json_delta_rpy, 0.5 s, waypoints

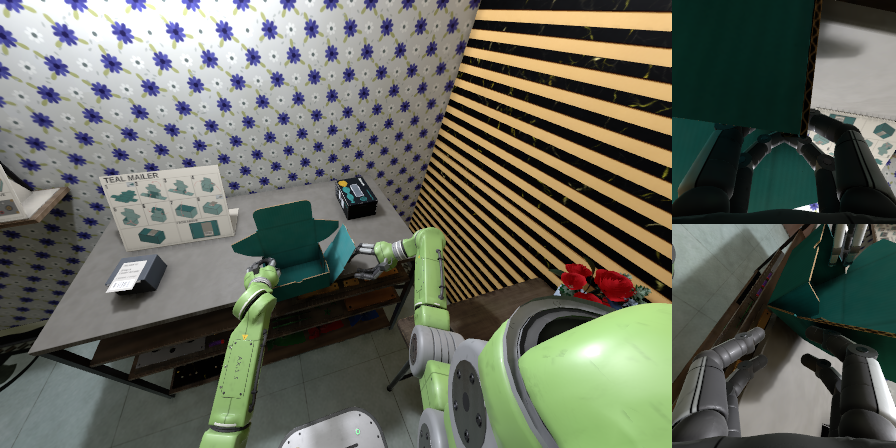R 526 -214 877, 29 77 -57, 60 32 73, 44, tips 19 -29 147, 18 32 146, -18 28 147, -18 -28 147. L 594 85 893, 84 -1 -54, -6 99 -12, 4, tips 18 14 145, 18 -6 143, -18 -4 146, -18 6 146. Base. Camera 106 -24 1521, 69 -20 -70, -28 -96 0

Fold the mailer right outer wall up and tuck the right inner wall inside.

{"right": {"position": {"x": 15.8, "y": 19.9, "z": 21.0}, "rotation": {"roll": -10.5, "pitch": -10.4, "yaw": 16.1}, "grip": 0.46, "thumb": {"thumb_x": 0.0, "thumb_y": -5.4, "thumb_z": 0.0}, "index": {"index_x": 0.0, "index_y": 6.9, "index_z": -0.1}, "middle": {"middle_x": 0.0, "middle_y": 5.8, "middle_z": 0.0}, "ring": {"ring_x": 0.0, "ring_y": -5.3, "ring_z": 0.0}}, "left": {"position": {"x": -2.0, "y": 0.9, "z": -20.4}, "rotation": {"roll": 0.4, "pitch": 2.5, "yaw": -0.2}, "grip": 0.00, "thumb": {"thumb_x": 0.2, "thumb_y": -13.0, "thumb_z": -5.7}, "index": {"index_x": 0.0, "index_y": 13.8, "index_z": -7.0}, "middle": {"middle_x": 0.0, "middle_y": 24.1, "middle_z": -13.2}, "ring": {"ring_x": 0.0, "ring_y": -22.7, "ring_z": -12.0}}}
